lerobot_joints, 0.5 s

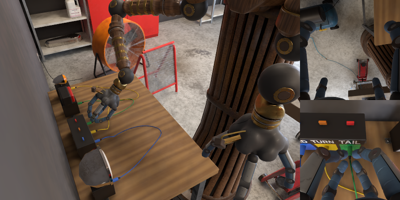R joints 68 84 -134 126 2 -60 -121, 634 -353 70, 72 -8 -69, -56 -65 -51, 21, tips 0 -20 179, 21 0 179, 0 20 179, -20 0 179. L joints 83 97 -82 133 -80 91 -12, 468 384 355, -1 0 -100, 46 -89 0, 195, tips 0 110 179, 110 0 179, 0 -110 179, -110 0 179. Torso joints 408. Camera 889 531 898, -44 -63 -63, -81 58 -1
{"right_j1.pos": 68.2, "right_j2.pos": 84.4, "right_j3.pos": -133.6, "right_j4.pos": 125.7, "right_j5.pos": 2.1, "right_j6.pos": -59.6, "right_j7.pos": -120.7, "right_grip.pos": 11, "right_thumb_x.pos": 0.0, "right_thumb_y.pos": -20.3, "right_thumb_z.pos": 178.5, "right_index_x.pos": 20.6, "right_index_y.pos": -0.1, "right_index_z.pos": 179.0, "right_middle_x.pos": -0.2, "right_middle_y.pos": 20.4, "right_middle_z.pos": 179.0, "right_ring_x.pos": -20.1, "right_ring_y.pos": 0.1, "right_ring_z.pos": 178.6, "left_j1.pos": 83.4, "left_j2.pos": 96.7, "left_j3.pos": -81.9, "left_j4.pos": 133.5, "left_j5.pos": -79.5, "left_j6.pos": 91.4, "left_j7.pos": -11.9, "left_grip.pos": 100, "left_thumb_x.pos": 0.0, "left_thumb_y.pos": 109.8, "left_thumb_z.pos": 178.8, "left_index_x.pos": 109.8, "left_index_y.pos": 0.0, "left_index_z.pos": 178.8, "left_middle_x.pos": 0.0, "left_middle_y.pos": -109.8, "left_middle_z.pos": 178.8, "left_ring_x.pos": -109.8, "left_ring_y.pos": 0.0, "left_ring_z.pos": 178.8, "t1.pos": 407.8}

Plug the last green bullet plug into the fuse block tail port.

{"right_j1.pos": 69.9, "right_j2.pos": 84.7, "right_j3.pos": -134.6, "right_j4.pos": 128.9, "right_j5.pos": 0.8, "right_j6.pos": -61.4, "right_j7.pos": -120.6, "right_grip.pos": 11, "right_thumb_x.pos": 0.0, "right_thumb_y.pos": -20.5, "right_thumb_z.pos": 178.6, "right_index_x.pos": 21.0, "right_index_y.pos": -0.2, "right_index_z.pos": 179.1, "right_middle_x.pos": -0.4, "right_middle_y.pos": 20.7, "right_middle_z.pos": 179.2, "right_ring_x.pos": -20.5, "right_ring_y.pos": 0.2, "right_ring_z.pos": 178.6, "left_j1.pos": 83.4, "left_j2.pos": 96.7, "left_j3.pos": -81.9, "left_j4.pos": 133.4, "left_j5.pos": -79.6, "left_j6.pos": 91.4, "left_j7.pos": -11.9, "left_grip.pos": 100, "left_thumb_x.pos": 0.0, "left_thumb_y.pos": 109.8, "left_thumb_z.pos": 178.8, "left_index_x.pos": 109.8, "left_index_y.pos": 0.0, "left_index_z.pos": 178.8, "left_middle_x.pos": 0.0, "left_middle_y.pos": -109.9, "left_middle_z.pos": 178.8, "left_ring_x.pos": -109.8, "left_ring_y.pos": 0.0, "left_ring_z.pos": 178.8, "t1.pos": 407.7}
